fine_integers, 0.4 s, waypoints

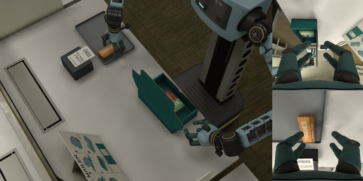R 452 -271 828, 14 1 -99, -5 100 1, 70, tips 19 -43 131, 19 44 131, -19 43 131, -19 -43 131. L 458 334 966, 9 -70 -71, 100 9 3, 32, tips 19 24 131, 19 -24 131, -19 -24 131, -19 24 131. Base. Camera 948 687 2316, -27 -41 -87, -82 57 -2
45234,-27090,82804,-728,29988,150,7048,1864,-4318,13098,1857,4351,13113,-1857,4310,13134,-1857,-4310,13130,45770,33364,96569,16702,18069,-6578,3219,1851,2419,13093,1857,-2419,13083,-1857,-2367,13069,-1857,2437,13071,0,0,0

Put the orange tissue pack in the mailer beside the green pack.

45668,-30537,79800,-616,29982,38,7024,1864,-4399,13087,1857,4326,13112,-1857,4317,13129,-1857,-4409,13114,45770,33354,96573,16684,18095,-6569,3273,1850,2439,13097,1857,-2407,13050,-1857,-2378,13054,-1857,2446,13066,-2,2,-1
